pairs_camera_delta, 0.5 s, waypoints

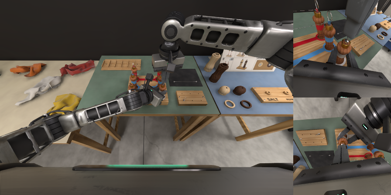R 82 -81 449, 3 57 82, -99 16 -7, 1. L 81 -37 515, 63 -24 74, 70 58 -41, 27. Base. Head 0 55. Camera 489, 0 -58 -82

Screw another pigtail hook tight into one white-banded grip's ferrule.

R: position x=+0 y=+2 z=+3 rotation rx=-0.1 ry=+21.6 rz=+30.8 grip=-1 | L: position x=+0 y=+0 z=+1 rotation rx=-0.2 ry=-0.3 rz=+0.2 grip=-27 | base forward=+0 left=+0 turn_left=+0.0
